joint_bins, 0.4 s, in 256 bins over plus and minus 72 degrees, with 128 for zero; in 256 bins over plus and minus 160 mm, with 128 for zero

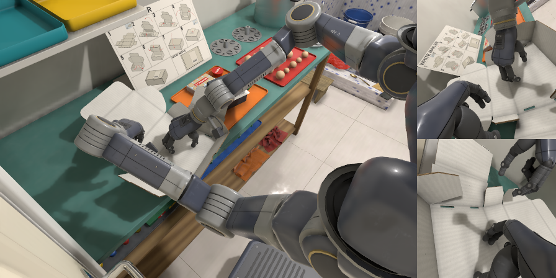R joints 21 81 -117 78 61 -27 28, 546 -6 838, 8 -5 -100, 65 76 1, 57, tips 13 10 124, 24 81 125, 6 82 125, -10 41 65, -22 39 59. L joints -7 45 20 69 22 -94 -75, 606 140 930, 17 2 -98, -38 92 -5, 51, tips 15 -13 125, 24 -80 126, 6 -77 125, -10 -41 66, -21 -39 59. Torso joints 605. Base. Camera 162 411 1544, 36 -54 -76, -82 -58 2

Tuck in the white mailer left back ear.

128 128 128 128 128 128 128 147 128 128 128 128 128 128 128 128 128 128 128 128 128 128 128 129 127 128 120 129 134 123 100 128 124 128 128 134 128 128 132 128 128 128 128 128 128 128 128 128 128 128
